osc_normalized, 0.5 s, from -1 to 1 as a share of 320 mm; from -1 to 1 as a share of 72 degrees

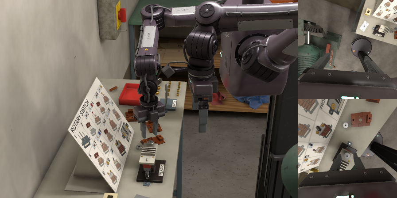R 403 -20 137, 0 0 -100, -92 -40 0, 38. L 285 387 446, 0 0 -100, 0 -100 0, 110. Base. Camera 467 1434 1068, -4 -88 -47, -100 5 -2

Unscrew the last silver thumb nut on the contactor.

[-0.012, 0.027, -0.081, -0.002, 0.000, -0.131, 0.32, 0.000, 0.000, 0.000, 0.000, 0.000, 0.000, -1.00, 0.000, 0.000, 0.000]
